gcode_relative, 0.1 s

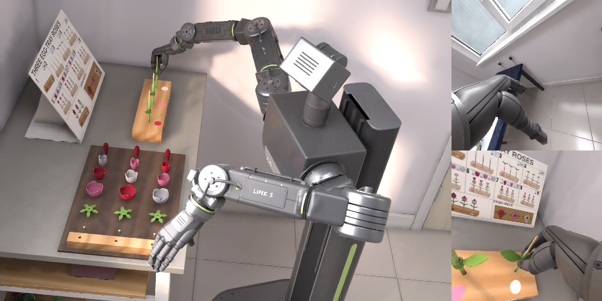R 292 -754 118, 26 23 -94, 68 -74 0, 3, tips 13 28 104, 13 48 106, 5 38 52, -8 36 47, -18 35 43. L 484 271 353, 0 0 -100, -94 -34 0, 81, tips 13 10 103, 18 -89 104, 3 -90 105, -11 -90 102, -24 -88 86. Base. Camera 726 1116 1402, -28 -71 -65, -95 29 10

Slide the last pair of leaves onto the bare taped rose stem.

T1 G91 G1 X0.7 Y-0.1 Z-2.5 A0.0 B0.0 C0.0 S0.0
